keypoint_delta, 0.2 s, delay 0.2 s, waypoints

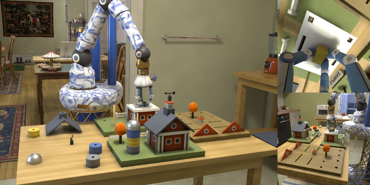R 32 377 1513, 3 100 3, 30 2 -95, 20, tips 0 -28 147, 12 7 147, -9 8 146. Base. Camera 488, 0 21 98, 100 -2 0

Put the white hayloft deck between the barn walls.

R500507500504500489496500516t500514494i498492497m501491498 B500500500
